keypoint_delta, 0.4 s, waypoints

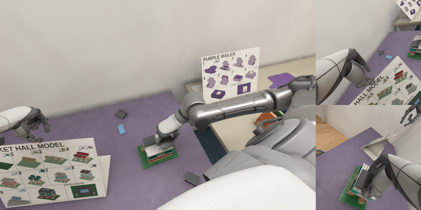R 41 630 328, 0 100 0, -96 0 -29, 38, tips 13 14 134, 17 88 136, 7 48 68, -12 47 60. L -380 436 254, 0 100 0, -14 1 -99, 10, tips 15 -32 135, 16 -69 135, 7 -47 80, -11 -43 72. Base. Camera 778, 0 75 66, 100 0 0

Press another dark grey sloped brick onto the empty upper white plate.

R500504500484501497514501506t501517498i501482498m500500500r500500500 L500500500499500495501500504t500500500i500500501m500500500r500500500 B500500500
